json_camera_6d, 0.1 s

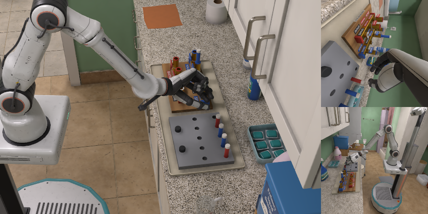R 173 -21 1749, 81 51 27, 21 -70 69, 26, tips 21 43 176, 33 90 178, 9 90 178, -14 57 94, -30 55 85. Camera 1352, 0 -71 -71
{"arm": {"position": [0.173, -0.021, 1.749], "rotation": [-0.542, 0.500, 0.675, 0.210, -0.697, 0.685], "gripper": 0.026, "thumb": [0.021, 0.043, 0.176], "index": [0.033, 0.090, 0.178], "middle": [0.009, 0.090, 0.178], "ring": [-0.014, 0.057, 0.094], "little": [-0.030, 0.055, 0.085]}}

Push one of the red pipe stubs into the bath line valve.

{"arm": {"position": [0.182, 0.010, 1.750], "rotation": [-0.541, 0.500, 0.676, 0.216, -0.694, 0.687], "gripper": 0.026, "thumb": [0.021, 0.043, 0.176], "index": [0.034, 0.090, 0.178], "middle": [0.008, 0.090, 0.178], "ring": [-0.014, 0.058, 0.093], "little": [-0.030, 0.055, 0.085]}}
